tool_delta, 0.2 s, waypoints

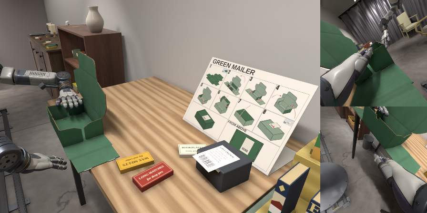R -400 519 518, -22 98 -1, 33 8 94, 28, tips 56 104 75, 26 141 101, 4 154 102, -17 145 98, -39 120 89. L -428 484 894, 18 84 -51, -45 53 72, 29, tips 53 -105 74, 27 -144 97, 4 -153 101, -17 -145 97, -40 -123 84. Base. Camera 1293, 0 44 90, 100 0 0

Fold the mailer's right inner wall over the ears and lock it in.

R492522495499499498501t500500499i500503496m500500500r499500500l500502497 L500503503499500500502t503502501i500500500m500500500r499501501l500501502 B500500500
